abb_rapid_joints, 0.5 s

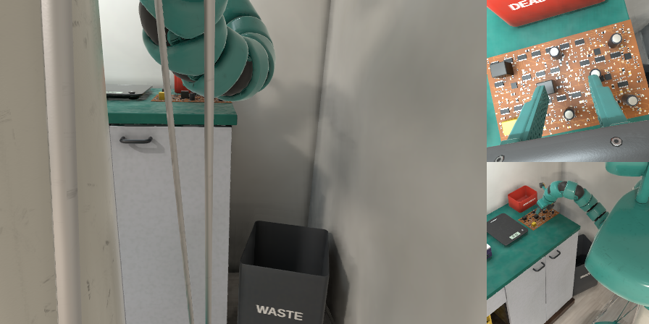R joints -18 13 30 27 55 -38 31, 718 -160 801, 47 -2 -88, -3 -100 1, 46. Torso joints 503. Camera -286 -189 899, 94 -11 -31, -10 -99 4
MoveAbsJ [-18.0,13.2,30.0,27.1,55.0,-38.0,30.7], vmax, fine, tool0;
g_MoveTo 46.0;
Set_torso [503.0];

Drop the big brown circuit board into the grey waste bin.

MoveAbsJ [-23.1,13.5,29.5,26.1,51.2,-37.9,29.4], vmax, fine, tool0;
